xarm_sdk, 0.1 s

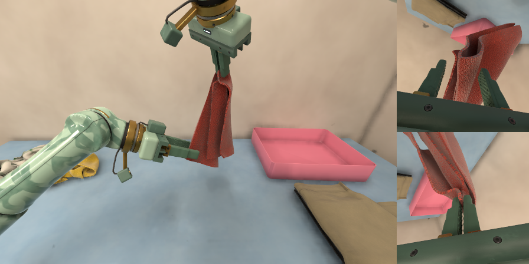R 593 -56 469, 58 -22 -78, 66 69 30, 5. L 537 22 287, 28 -86 -42, 92 37 -15, 52. Base. Head 0 28. Camera 192 0 520, 88 0 -47, 0 -100 0
right.set_servo_cartesian([592.8, -55.7, 469.4, 159.2, 33.2, 124.6])
right.set_gripper_position(35)
left.set_servo_cartesian([537.4, 22.4, 287.2, -160.5, 63.7, 129.6])
left.set_gripper_position(399)
base.move(0.0, 0.0, 0.0)
head.move(-0.1, 28.0)

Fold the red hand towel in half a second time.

right.set_servo_cartesian([592.7, -55.7, 469.7, 159.1, 33.2, 124.4])
right.set_gripper_position(16)
left.set_servo_cartesian([537.1, 22.5, 286.6, -161.3, 64.0, 128.8])
left.set_gripper_position(337)
